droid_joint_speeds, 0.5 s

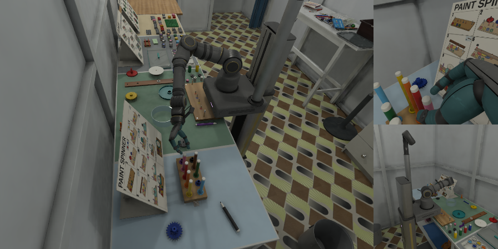R joints 16 69 68 102 -55 0 51, 405 436 165, -42 73 -54, 86 51 2, 17, tips 13 19 105, 13 60 105, 5 37 62. Torso joints 573. Base. Camera 524 905 858, -17 -65 -74, -98 20 5

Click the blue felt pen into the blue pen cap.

[0.74, -0.51, 0.06, 0.66, -0.06, -0.12, 0.17, 0.79, 0.000, 0.000, 0.000, 0.000, 0.000, 0.000, 0.000, 0.000, 0.000, 0.000, 0.000, 0.000, 0.000]
